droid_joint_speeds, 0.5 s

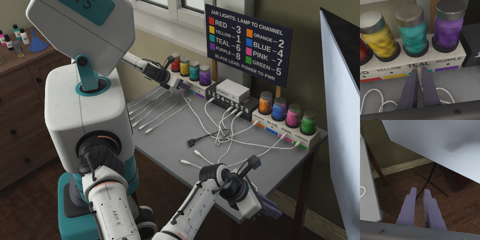R joints 115 88 -120 134 55 -60 -124, 471 -350 952, 65 0 -76, 0 -100 0, 17. L joints 91 90 -125 117 17 -48 -86, 463 522 824, 64 34 -69, 47 -88 0, 10. Torso joints 343. Base. Camera 120 -908 1801, 16 77 -62, 96 -27 -9

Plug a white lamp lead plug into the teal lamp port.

[0.00, -0.01, 0.00, 0.00, 0.00, 0.00, 0.00, 0.87, 0.01, -0.02, 0.02, -0.04, 0.02, 0.01, -0.01, 1.00, 0.000, -0.001, 0.000, 0.001]
